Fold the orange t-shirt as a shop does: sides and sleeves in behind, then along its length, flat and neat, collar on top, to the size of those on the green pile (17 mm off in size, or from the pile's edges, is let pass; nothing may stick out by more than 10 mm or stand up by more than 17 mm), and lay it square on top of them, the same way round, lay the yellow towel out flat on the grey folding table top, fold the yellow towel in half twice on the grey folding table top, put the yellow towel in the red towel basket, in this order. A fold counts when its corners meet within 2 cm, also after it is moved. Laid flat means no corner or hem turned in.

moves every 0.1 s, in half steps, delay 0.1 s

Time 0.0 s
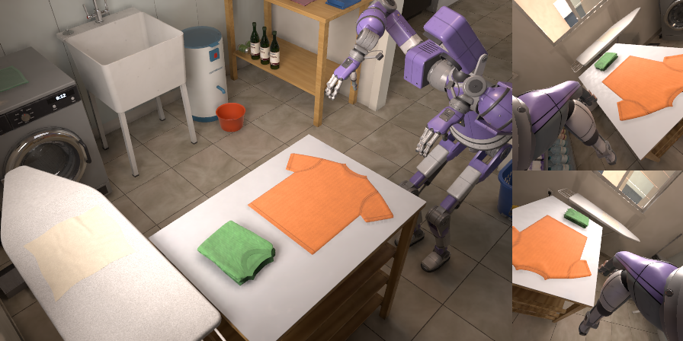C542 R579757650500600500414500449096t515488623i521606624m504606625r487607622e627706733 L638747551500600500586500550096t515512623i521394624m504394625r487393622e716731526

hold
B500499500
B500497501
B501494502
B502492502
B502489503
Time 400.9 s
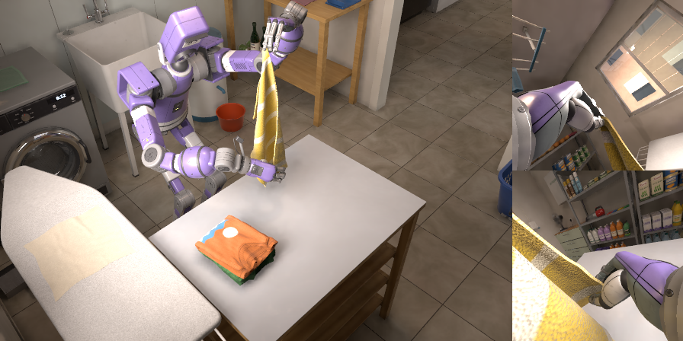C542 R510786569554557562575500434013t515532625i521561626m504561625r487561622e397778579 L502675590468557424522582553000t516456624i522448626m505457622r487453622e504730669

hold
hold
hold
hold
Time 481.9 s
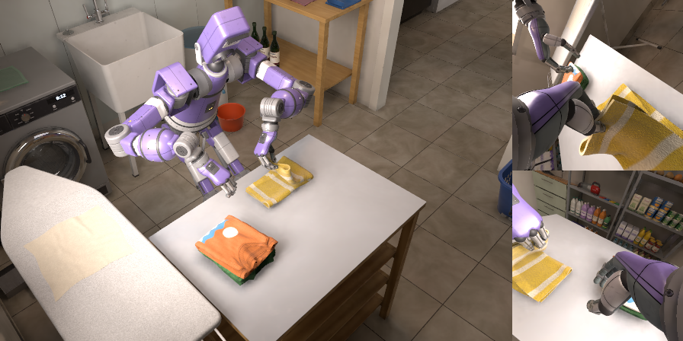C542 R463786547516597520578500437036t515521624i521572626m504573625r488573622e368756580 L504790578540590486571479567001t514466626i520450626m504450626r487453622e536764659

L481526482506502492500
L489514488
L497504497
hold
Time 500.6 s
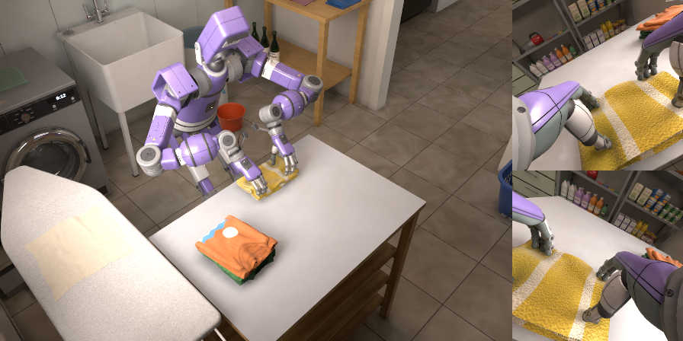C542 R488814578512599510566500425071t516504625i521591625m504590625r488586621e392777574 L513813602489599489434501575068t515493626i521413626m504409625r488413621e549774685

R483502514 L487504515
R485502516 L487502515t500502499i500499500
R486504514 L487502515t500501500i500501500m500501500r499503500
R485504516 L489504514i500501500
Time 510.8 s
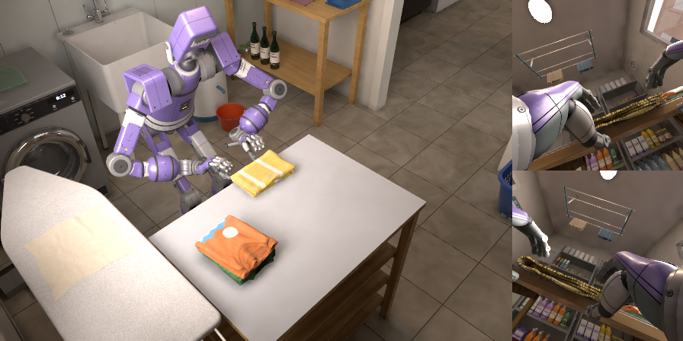C542 R460819603585525454518404481057t515511625i521583626m504583626r488584622e348807606 L488819629540525412482597519057t515489625i521417626m504417626r487417622e511798725

R515498484i500495500m500495500r500495500 L515500484i500505500m500505500r500505500
R514498486t500501500i500499500m500499500r500497500 L514498486i500502500m500501500r500503500
R514498486t500506499i500495499m500497499 L514498486t500491499i500506499m500503499
R514500486t500501500i500498500m500499500 L515500484t500499500i500501500m500501500
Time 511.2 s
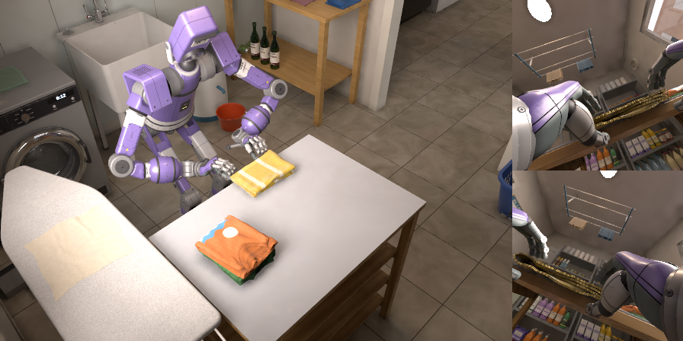C542 R464819600585525454518403481047t515515625i521578626m504578626r488578622e350807605 L491819626540525412482597519046t515484625i521423626m504423626r487423622e512798724

R515500484t500503500i500497500m500498500e516498490 L517500483t500493499i500504499m500503499
R518498481t500499500i500501500m499500500 L517498483t500503500i500499500m500499500
R518498481 L517498483m500499500
R515496481 L517496483
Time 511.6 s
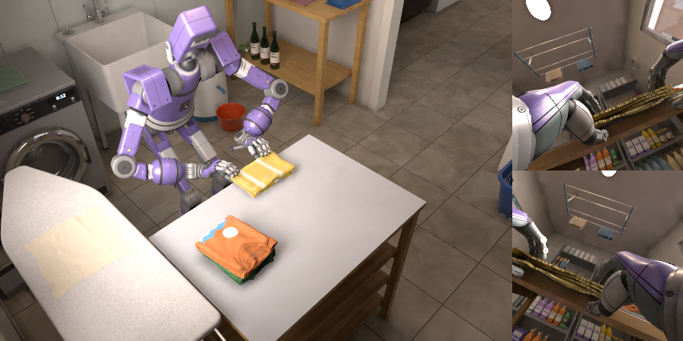C542 R467818596585525454518403481043t515518624i521575625m504576625r488577622e353807603 L495819622540525412482597519040t515480624i521426625m504424625r487423622e513797722

R508490491 L509488489
R503482497m501500500 L503482497e507490495
R500478500 L500478500
R500476500 L500476500
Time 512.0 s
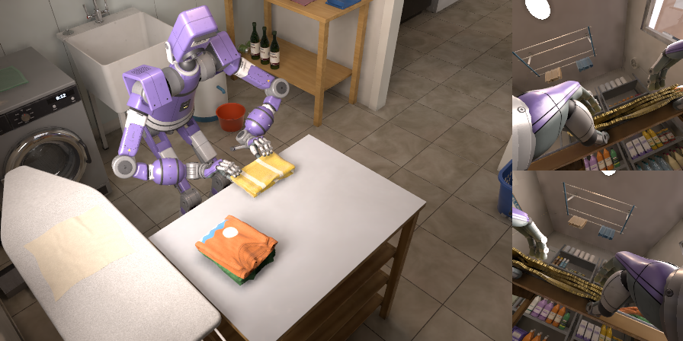C542 R469816594585525454518404481044t515517624i521576625m504576625r488577622e354807602 L496816620540525412482597519044t515483624i521425625m504424625r487423622e514796721

R500476500 L500478500
R500478500 L500480500
R500488500 L500488500
hold
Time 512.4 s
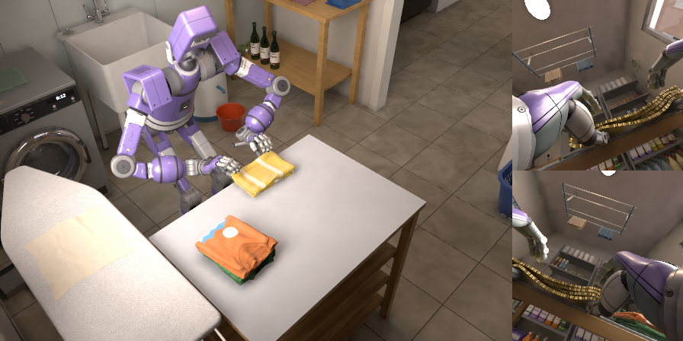C542 R469811594585525454518404481044t515517624i521576625m504576625r488577622e353805601 L497811620540525412482596519044t515483624i521425625m504424625r487423622e515794722

hold
R501502498t500503500i500497500m500497500r500497500 L501500498t500497500i500502500m500502500r500503500
R503504497t500505500i500495500m500495500r500495500 L503502497t500495500i500504500m500505500r500505500
R503504497i500495500m500495500r500495500 L503504497t500495500r500505500
R501504498t500504500i500495500m500495500r500495500 L501506498t500496500i500504500m500505500r500505500
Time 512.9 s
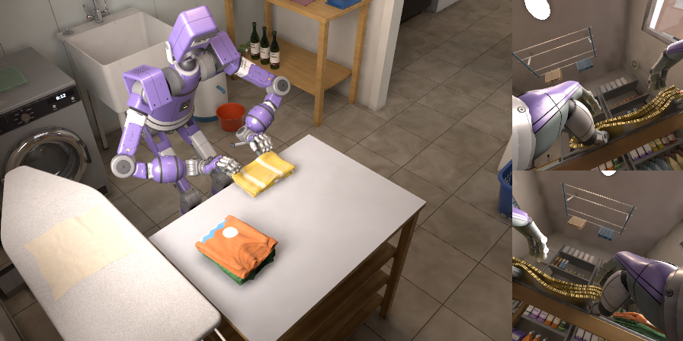C542 R469811594585525454518403481039t515519624i521574625m504573625r488575622e353805601 L497811620540525412482597519039t515481624i521427625m504426625r487426622e515794722

R501504498t500504500i500495500m500495500r500495500 L501506498t500496500i500504500m500505500r500505500
R501504498i500495500m500495500r500495500 L501504498t500496500i500504500m500505500r500505500
R503504497t500504500i500495500m500495500r500495500 L501504498t500496500i500504500m500505500r500505500
R504506498t500504500i500495500m500495500r500495500 L501504498t500496500i500504500m500505500r500505500
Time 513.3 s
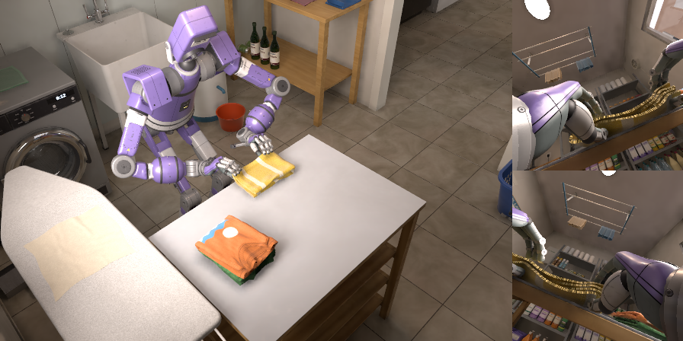C542 R469812593585525454518403481028t515524624i521567625m504567625r488568622e354806601 L497812620540525412482597519029t515476624i521432625m504432625r488432622e515794722

Rt499504500i500495500m500495500r500495500 L503504497t500496500i500504500m500505500r500505500
R501504498t499504500i500495500m500495500r500495500 L503504497t500496500i500504500m500505500r500505500
R501504498t500504500i500495500m500495500r500495500 L501504498t500496500i500504500m500505500r500505500
R501504498t500505500i500494500m500495500r500495500 L501504498t499496500i500504500m500505500r500505500
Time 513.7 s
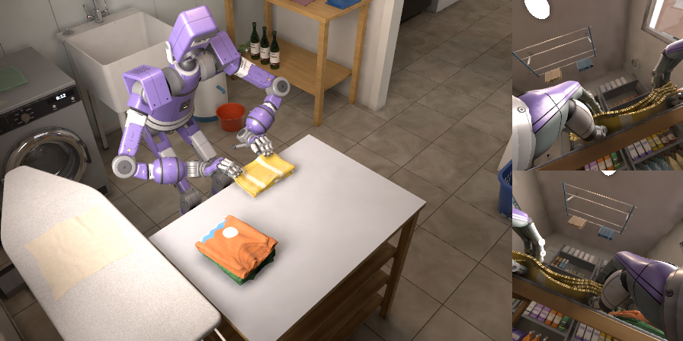C542 R470813593585525454518403481017t515528624i521561626m504561625r488562622e354806601 L498813619540525412482597519018t516471624i521437625m504439625r488439622e515794721

R503506497t500505500i500494500m500495500r500495500 L503506500t499495500i500504500m500505500r500505500
Rt500506500i500493500m500495500r500495500 L501504498t500495500i500504500m500505500r500505500
Ri500492499m500494499r500495500 L501502498t500495500i500504500m500505500r500505500
Rt500502499i500491498m500494499r500494500 Lt500494500i500505500m500506500r500505500
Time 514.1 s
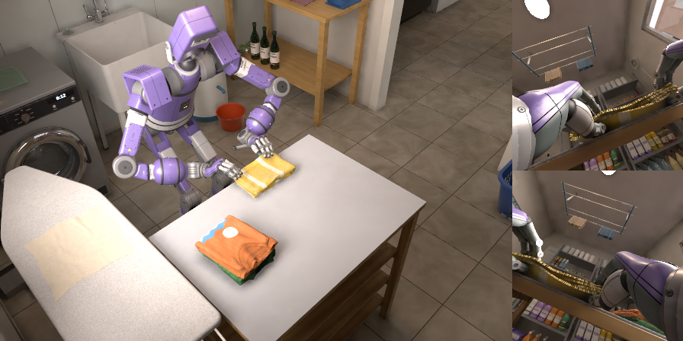C542 R470814592585525454518403481010t515531625i521556627m504556626r488555622e355806602 L498814619540525412482597519008t515466625i521441625m504444626r487445622e514795721

Ri500495499m500493499r500494500 Lt500493499i500505500m500506499r500506500
R500504500500500500500m500493499r500495499 Lt500492499i500506500m500507499
Rt500511497i499492497m500497498 Lt500496499i500507499
Rt501525492i498484494m500494496 Li500508498m500503498r500502499
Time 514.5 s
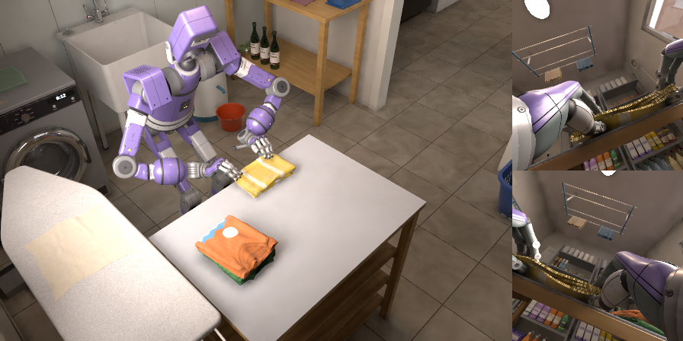C542 R470813592585524454517403481009t515529625i522553627m504551627r488549622e355806602 L498814619540525412482597519004t515466626i521445626m504448627r487451622e515795721

Rt503537485i498478490m501491494 Lt501486496m501506497
Rt505541482i498477489m501489494 Lt502471490i499513494m501509495
Rr500498500 Lt504460482i498520490m501513493
Ri498475488m501488494 Lt505458479i497522489m501514492
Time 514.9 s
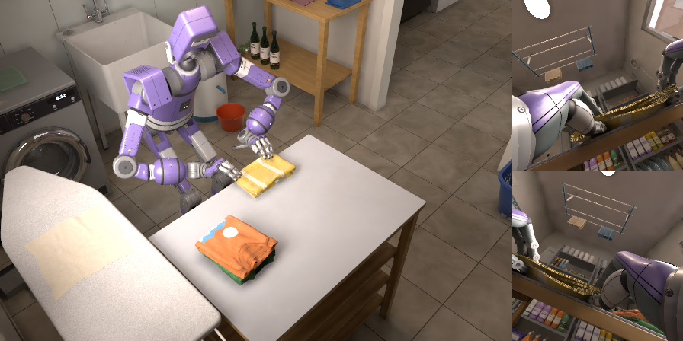C542 R470814592585525454518403481006t515531625i520552626m504552626r487549622e355806602 L498814619540525412482597519003t515466626i522448626m504448627r487452622e515795721

Rt505540482
hold
hold
hold
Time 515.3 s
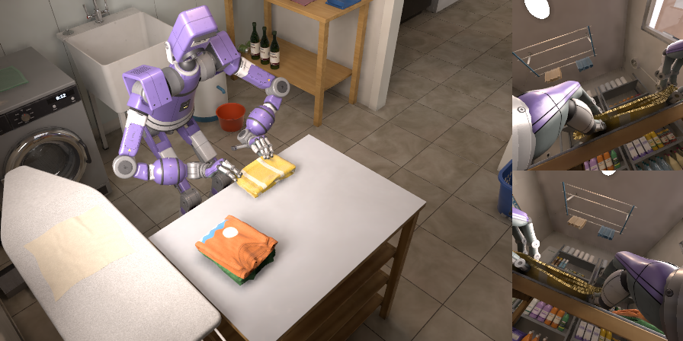C542 R470814592585525454518403481006t516531625i522553626m508552626r487549623e355806602 L498814619540525412482597519001t516463625i521447626m508448627r487452622e515795721

R500494500498500499500 L500494500498500499500
R499486502497500497500 L499486502497500497500
R499482502495500496500 L499482502495500496500
R499482502 L499482502
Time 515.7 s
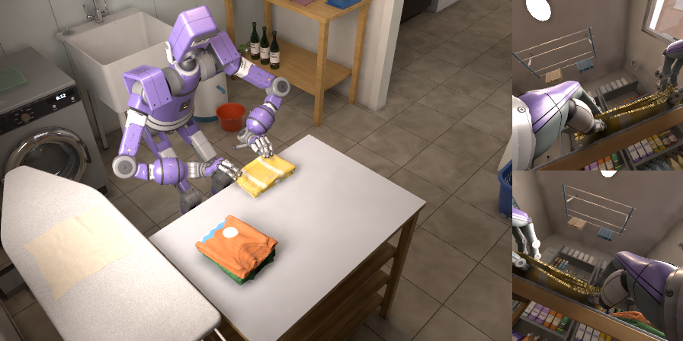C542 R470812593585523454517403483006t516531625i522553626m508552626r487549623e355806601 L498812619540523411484597518001t516463625i521447626m508448627r487452622e515794721

R499482502498500496500 L499484502497500497500
R500482503497500495500 L499484502495500496500e505494497
R500482503495500496500 L500484503495500496500e505494497
R499484502495500496500 L499482504497500497500e503494500
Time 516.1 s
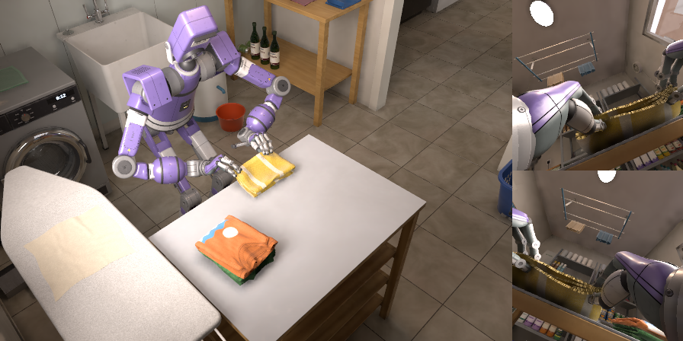C542 R470808593586520453514402485006t516531625i522553626m508552626r487549623e354806601 L498808619541520411486598515001t516463625i521447626m508448627r487452622e515793721

R495482506495500496500 L495482509495500496500
R493480512495500496500 L493480512495500496500
R491480514497500495500 L493482512495500496500
R493480512497500495500 L493480512495500496500
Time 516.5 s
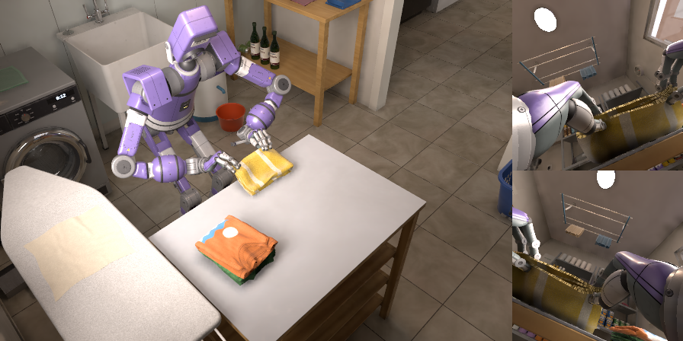C542 R469804595587516453512401488006t516532625i522553626m508553627r487549623e354805601 L497804621541516410488599512001t516463625i521447626m508448627r487452622e516792722

R493482512494500495500 L491480514494500495500
R491480514494500495500 L491480514494500495500
R491482514495500496500 L493482512495500496500
R493480512495500496500 L493480512495500496500
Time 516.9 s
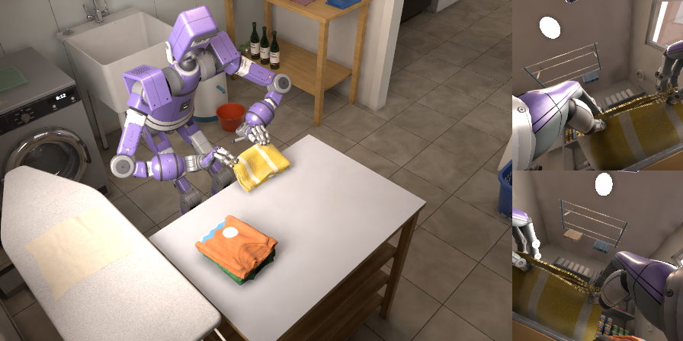C542 R467800598587511452508401491006t516532625i522553626m508553627r487548622e353805601 L495800624542511410492599508001t516463625i521447626m508448627r487452622e516792724

R493480512494500495500 L491480514495500496500
R491482514494500495500 L491482514494500495500
R490488518497500495500 L489488517
R488494521e496498499 L486494520498500496500e502496507
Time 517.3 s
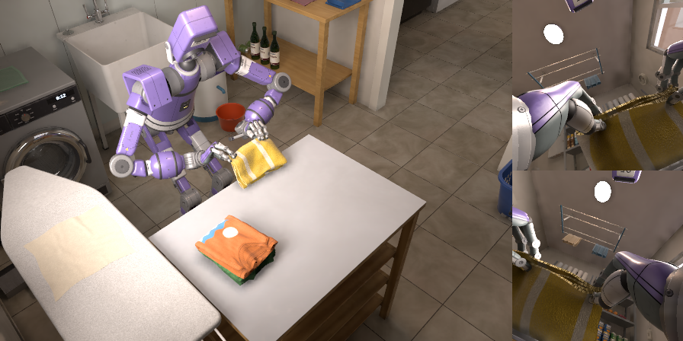C542 R466796600587507452505400495006t516532625i522553626m508553627r487548622e352805601 L493796627542507410494600505001t516463625i521447626m508448627r487452622e516791726

R485496524497500497500 L487496523498500496500
R485496521 L485496521497500497500
R485498521497498497500 L484498523
R485498521 L485498521497500497500
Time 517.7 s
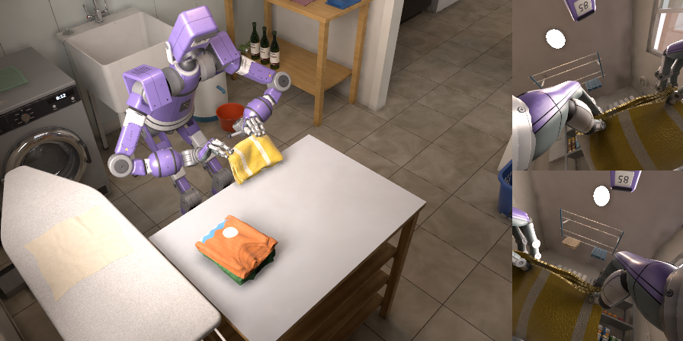C542 R462795606587505452503400497006t516532625i522553626m508553627r487548622e350805602 L490795632542505409497600503001t517463625i521446626m508448627r487452622e516791728

R484498523497500497500 L487498523
R485498524 L487498523497500497500
R487498523497500497500 L485498521
R485498521498500496500 L484498523497500497500
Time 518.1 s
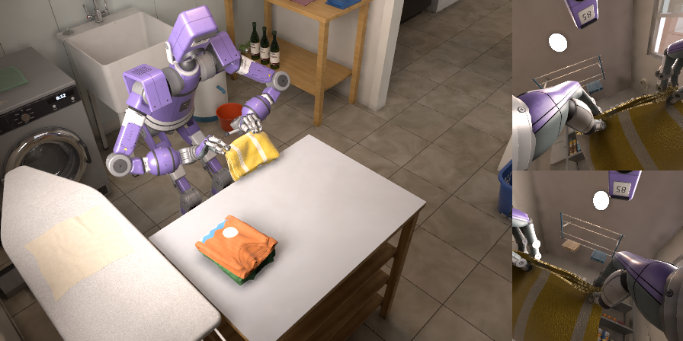C542 R459794611588503452502400499006t516532625i522553626m508553627r487548622e349805604 L487794637542502409498600502001t517463625i521446626m508448627r487452622e515791731

R485498521498500496500 L485496521
R488496521497500497500 L486498520497500497500
R491498514 L491498514
hold
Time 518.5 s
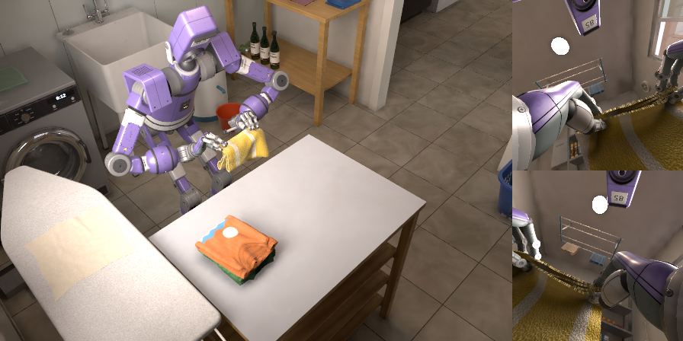C542 R456793615588500452500400500006t516532625i522553627m508553627r487548622e347806605 L484794641542500409500600500001t517463625i521446626m508448627r487452622e514792733

hold
hold
hold
hold
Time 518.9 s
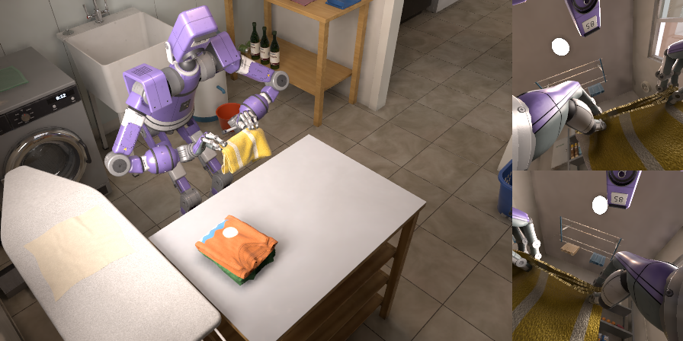C542 R456794615588500452500400500006t516532625i522553627m508553627r487548622e347806606 L484793642542500409500600500001t517463625i521446626m508448627r487452622e514792734

hold
hold
hold
hold
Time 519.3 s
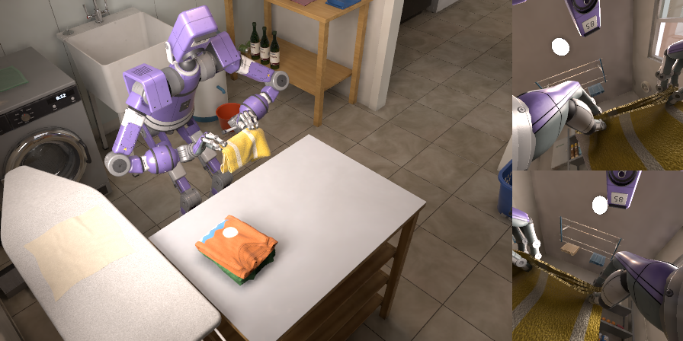C542 R456794615588500452500400500006t516532625i522553627m508553627r487548622e347806606 L484793642542500409500600500001t517463625i521446626m508448627r487452622e514792734

hold
hold
hold
hold
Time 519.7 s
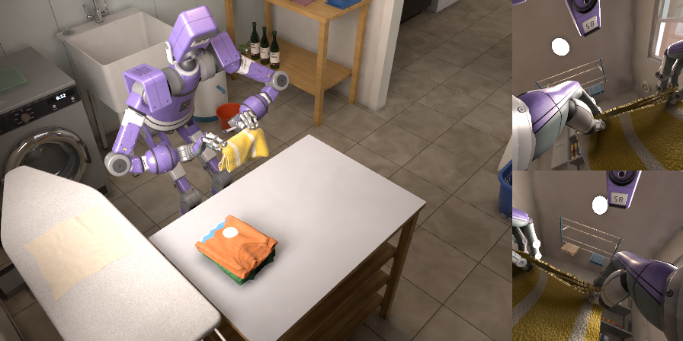C542 R456794615588500452500400500006t516532625i522553627m508553627r487548622e347806606 L484793642542500409500600500001t517463625i521446626m508448627r487452622e514792734

hold
hold
hold
hold
